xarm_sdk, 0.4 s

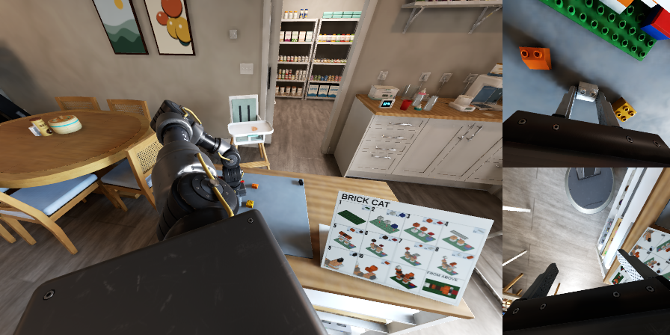R 364 -130 369, 0 0 -100, 0 100 0, 110. L 216 602 24, 0 0 -100, 99 -10 0, 37. Base. Head 67 39. Camera 83 79 691, 30 72 -63, 92 -39 0
right.set_servo_cartesian([364.3, -129.5, 369.5, 180.0, 0.0, -180.0])
right.set_gripper_position(850)
left.set_servo_cartesian([215.8, 602.0, 24.0, 179.9, -0.1, 84.0])
left.set_gripper_position(285)
base.move(0.0, 0.0, 0.0)
head.move(67.1, 38.9)

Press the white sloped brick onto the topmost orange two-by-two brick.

right.set_servo_cartesian([364.3, -129.7, 369.4, 180.0, 0.0, -180.0])
left.set_servo_cartesian([215.8, 602.1, 23.7, 179.9, 0.0, 84.0])
left.set_gripper_position(0)
